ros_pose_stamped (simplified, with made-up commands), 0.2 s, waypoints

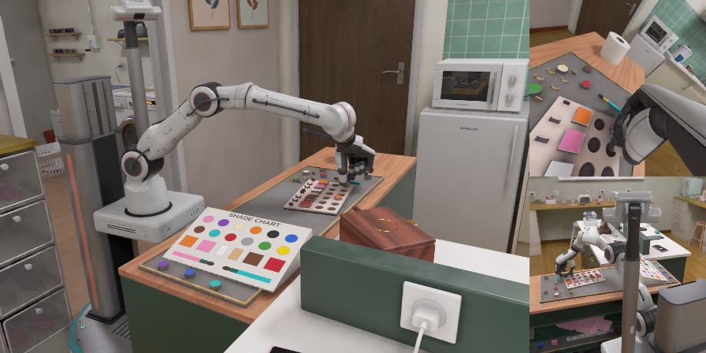R 740 232 21, 0 1 -100, 16 99 1, 0, tips 25 57 153, 27 73 154, 9 62 100, -14 57 89, -30 56 80. Base. Camera 1099 -1122 535, -42 85 -33, 90 43 -4
pose: {position: {x: 0.7398, y: 0.2318, z: 0.0206}, orientation: {x: -0.082, y: -0.997, z: -0.003, w: 0.001}}
gripper: {position: 0.0000}
thumb: {thumb_x: 0.0246, thumb_y: 0.0567, thumb_z: 0.1527}
index: {index_x: 0.0271, index_y: 0.0727, index_z: 0.1542}
middle: {middle_x: 0.0089, middle_y: 0.0617, middle_z: 0.0995}
ring: {ring_x: -0.0136, ring_y: 0.0569, ring_z: 0.0887}
little: {little_x: -0.0297, little_y: 0.0563, little_z: 0.0801}
base: {forward: 0.0000, left: 0.0000, turn_left: 0.000}

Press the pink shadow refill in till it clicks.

pose: {position: {x: 0.7387, y: 0.2297, z: 0.0105}, orientation: {x: -0.081, y: -0.997, z: 0.000, w: 0.002}}
thumb: {thumb_x: 0.0255, thumb_y: 0.0627, thumb_z: 0.1514}
index: {index_x: 0.0280, index_y: 0.0667, index_z: 0.1529}
middle: {middle_x: 0.0089, middle_y: 0.0617, middle_z: 0.0955}
ring: {ring_x: -0.0136, ring_y: 0.0574, ring_z: 0.0847}
little: {little_x: -0.0288, little_y: 0.0567, little_z: 0.0776}
